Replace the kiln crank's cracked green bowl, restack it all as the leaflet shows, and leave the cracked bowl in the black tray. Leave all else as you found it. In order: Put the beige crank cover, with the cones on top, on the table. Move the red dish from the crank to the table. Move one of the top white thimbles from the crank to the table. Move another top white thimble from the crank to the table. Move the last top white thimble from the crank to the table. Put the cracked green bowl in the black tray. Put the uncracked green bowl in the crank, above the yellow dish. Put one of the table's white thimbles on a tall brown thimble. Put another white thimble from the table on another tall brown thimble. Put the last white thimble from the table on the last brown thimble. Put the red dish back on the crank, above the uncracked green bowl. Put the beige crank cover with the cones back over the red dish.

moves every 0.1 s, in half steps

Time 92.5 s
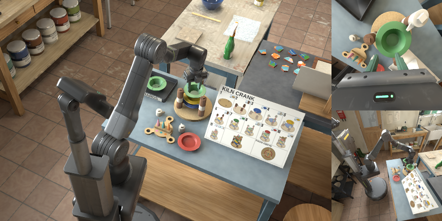C548 R548837586500600501593500536048e494726533

R458532405500484500500
R459540410500484500500
R463552417499484498500
R468568428499486498500
R473580437498486501500
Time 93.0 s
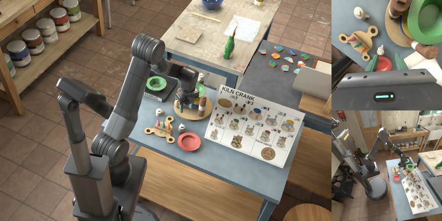C548 R539850565501600501588499548048e492721526

R477580449498486501500
R481572459500488500500
R487554474
R493536488500498500500
R496516495
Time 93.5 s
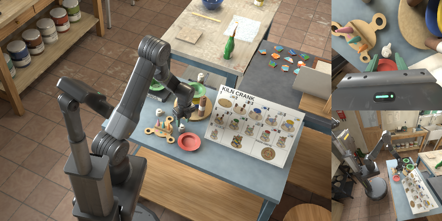C548 R535868556500600500583500555048e498727532

R498504497
hold
hold
hold
R499514498
R499530498502498499500
